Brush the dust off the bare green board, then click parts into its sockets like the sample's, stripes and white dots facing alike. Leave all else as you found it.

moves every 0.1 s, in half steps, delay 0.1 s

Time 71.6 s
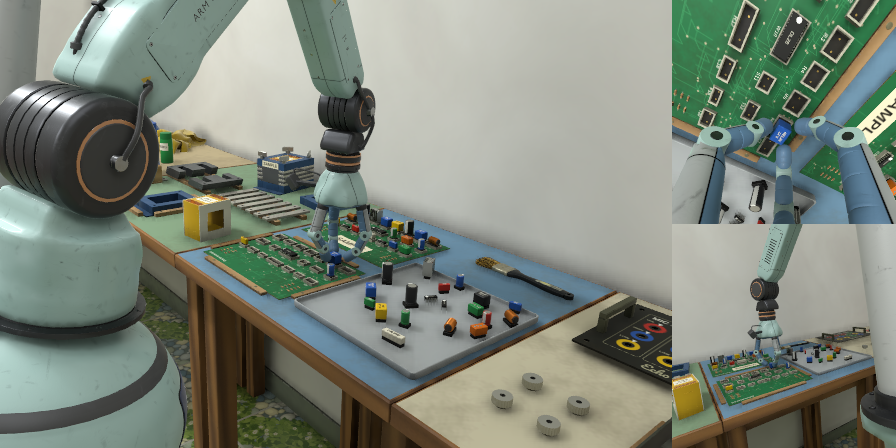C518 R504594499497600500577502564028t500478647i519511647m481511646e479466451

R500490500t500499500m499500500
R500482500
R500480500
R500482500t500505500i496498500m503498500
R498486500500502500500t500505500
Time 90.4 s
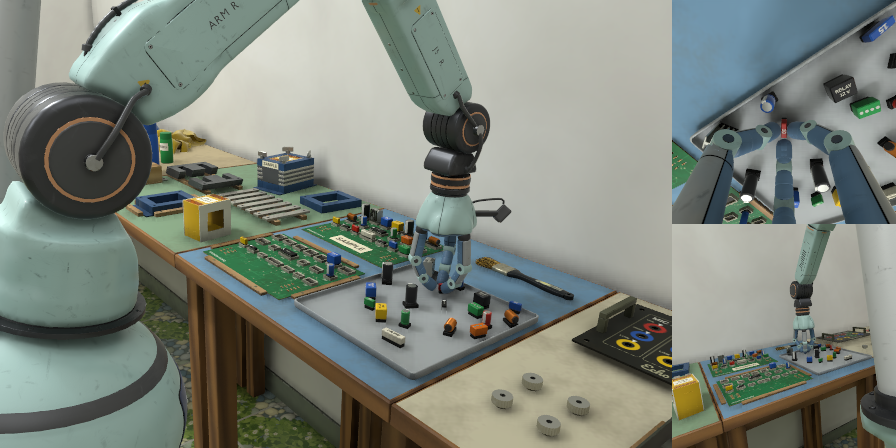C518 R546596472500600501460501409008t500488646i510506647m489506646e497471438

Rt500499500i500499500m504498500
Rt500499500i501500500m504497500
R500502500t500504498i495497497m503498498
Ri494496497m503498497
hold
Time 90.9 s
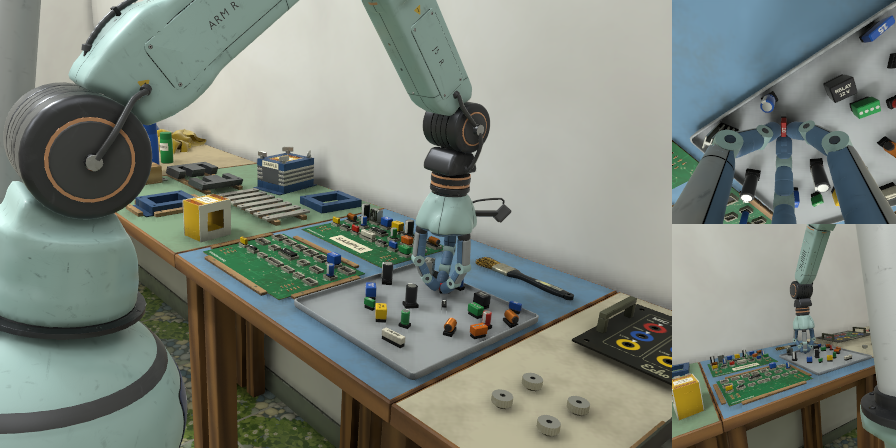C518 R546596472500600501460501409004t500489647i509506647m493504646e497471438

hold
hold
hold
hold
R500498500
R500492500
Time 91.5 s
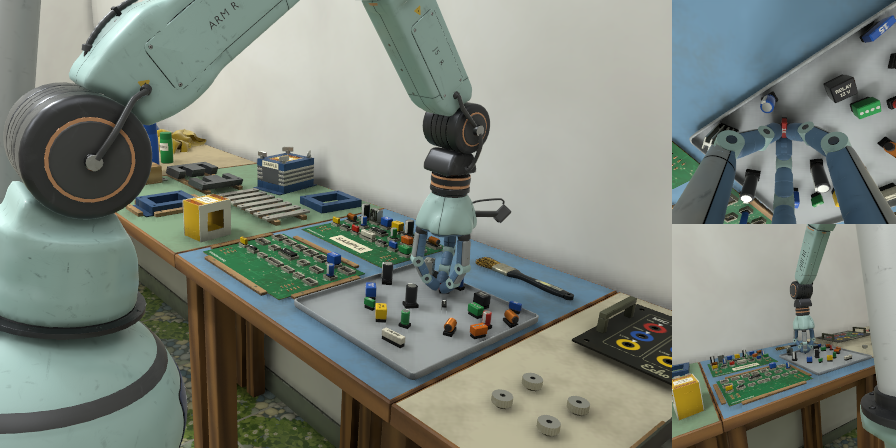C518 R546596472500600501460501409003t500489646i509506647m493504645e497471438

R500482500
R498470500500498500500
R491456504500492500500
R481446509500484500500
R460456517500466500500
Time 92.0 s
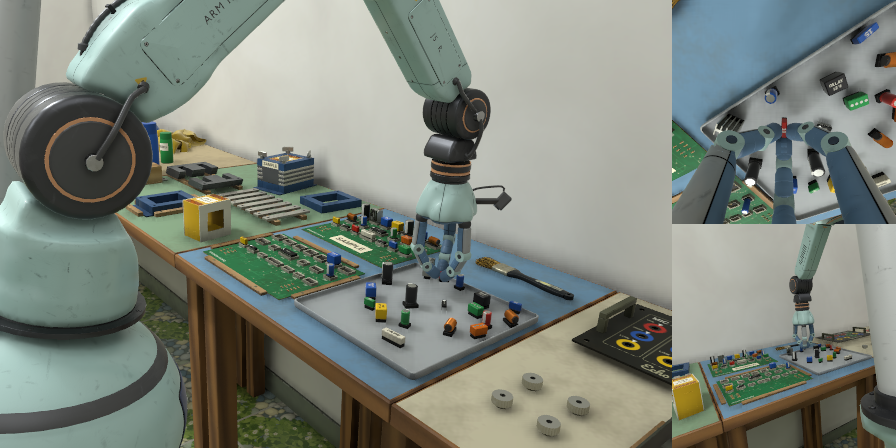C518 R544587473500600501464501407003t500489646i509506647m493504645e492465435

R442474527500450498500
R429488533500440498500m502500500
R423496538500436500500
R425500536500436500500
R425500536500434500500
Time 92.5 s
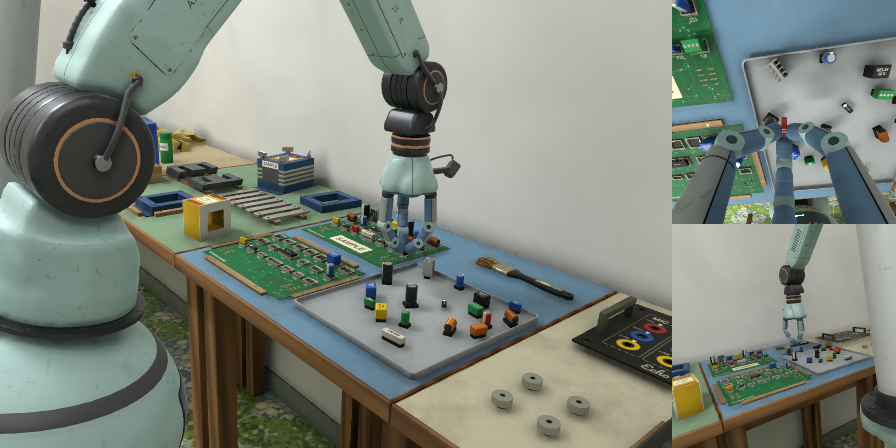C518 R527582481501600501514501401003t500489646i509506647m493504646e482458437

R423500536500434502500
R423500536500436502500
R423500536500434500500
R425500534502436500500
R423498536502434502500
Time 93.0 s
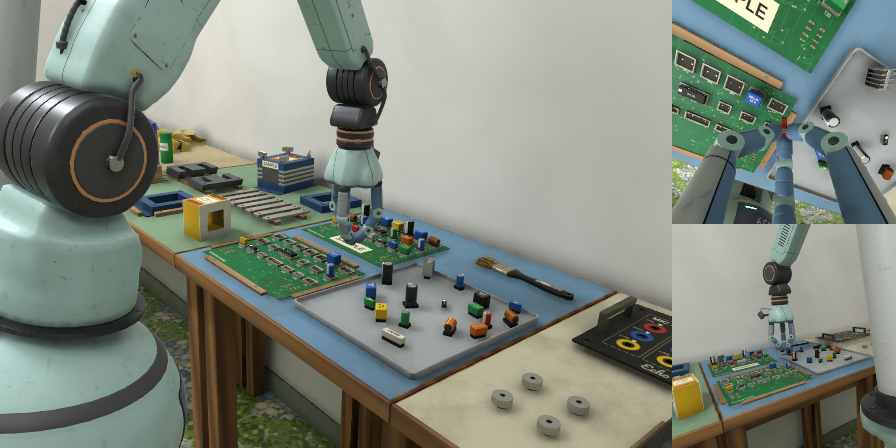C518 R506582491501600502570500428003t500490646i509506647m493504646e473456440

R425498536500436502500
R425500536500436502500
R423502536500434502500
R425504536502436502500
R429512533502440502500
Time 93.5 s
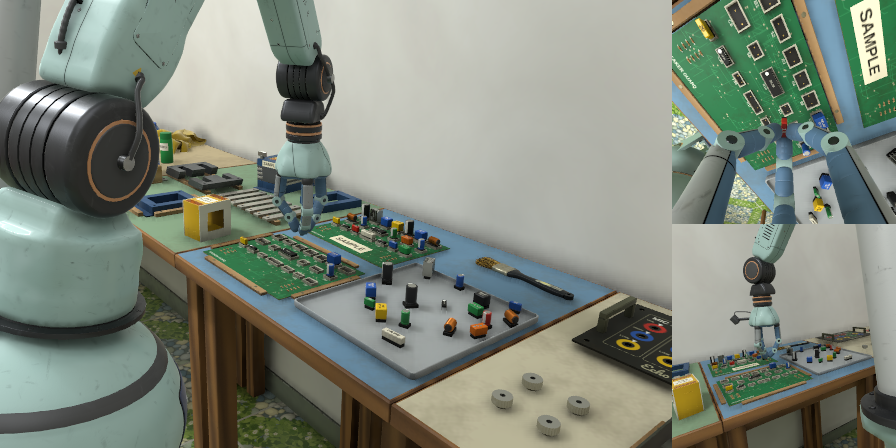C518 R485582500500600502598501483003t500490646i509506647m493504646e466455445

R440528527500448500500
R451542523500458500500
R470544515500476502500
R489536506500490502500
R498520500
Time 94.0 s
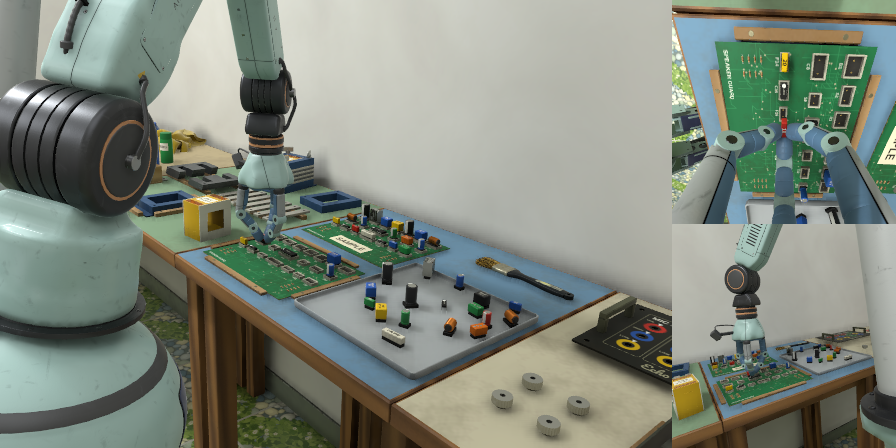C518 R472591506498600502598501520003t500490646i509506647m493504646e464460454

hold
hold
hold
R500504498502502500500
R498508498502502498500i495497497m502498498
R500508498
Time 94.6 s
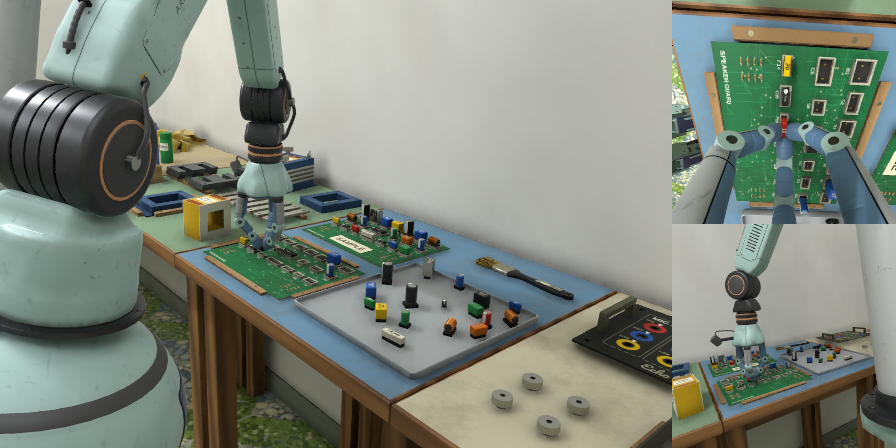C518 R472593506499600503598501520003t500490646i509506647m493504646e464461454

R500508500
R500506500
R500506500
hold
hold
